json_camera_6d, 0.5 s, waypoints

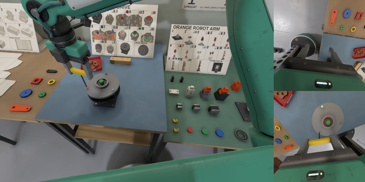R -205 -65 437, -1 63 78, 94 27 -21, 71. L -439 -5 327, 0 64 77, 13 -76 63, 70. Base. Camera 485, 0 -64 -77
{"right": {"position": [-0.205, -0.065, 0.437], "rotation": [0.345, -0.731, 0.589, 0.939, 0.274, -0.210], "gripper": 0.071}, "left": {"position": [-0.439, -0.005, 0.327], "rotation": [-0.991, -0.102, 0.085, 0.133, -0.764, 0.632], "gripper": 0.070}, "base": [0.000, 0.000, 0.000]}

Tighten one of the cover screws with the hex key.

{"right": {"position": [-0.206, -0.066, 0.439], "rotation": [-0.738, -0.524, 0.425, 0.674, -0.572, 0.467], "gripper": 0.061}, "left": {"position": [-0.439, -0.005, 0.327], "rotation": [-0.991, -0.102, 0.085, 0.133, -0.764, 0.632], "gripper": 0.070}, "base": [0.000, 0.000, 0.000]}
